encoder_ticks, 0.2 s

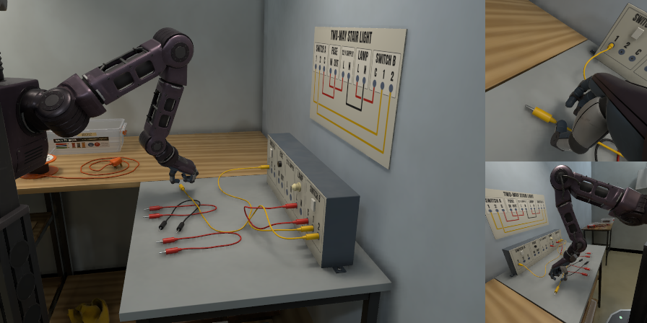R joints -44 138 -21 140 3 -57 -168, 353 -355 833, 26 16 -95, 53 -84 0, 13, tips 14 22 91, 15 57 92, 5 37 62, -8 34 55, -18 33 50. Torso joints 601. Base. Camera -782 -731 1309, 93 15 -32, 16 -99 0
1543,3615,1808,3638,2083,1398,131,13,14,22,91,15,57,92,5,37,62,-8,34,55,-18,33,50,601,0,0,2048

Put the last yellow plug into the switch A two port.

1467,3577,1876,3602,2063,1361,143,12,14,22,91,15,57,92,5,37,62,-9,34,55,-18,33,50,601,0,0,2048
